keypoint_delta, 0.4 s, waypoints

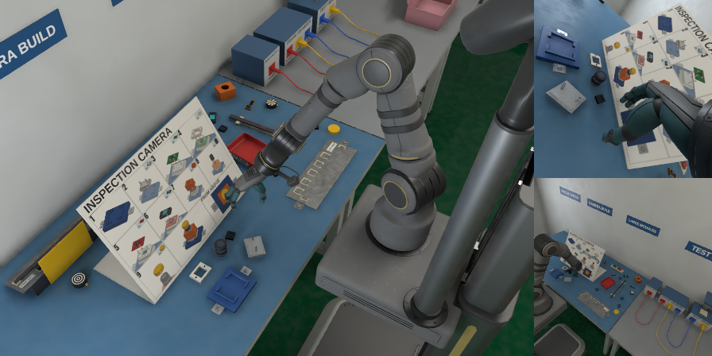R -48 1006 814, 0 100 0, -97 1 -25, 60, tips 13 3 105, 18 76 106, 3 76 105. Base. Camera 1092, 0 75 67, 100 0 0

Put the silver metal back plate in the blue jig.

R500500502504500501496500499t500500500i500500500 B474521500
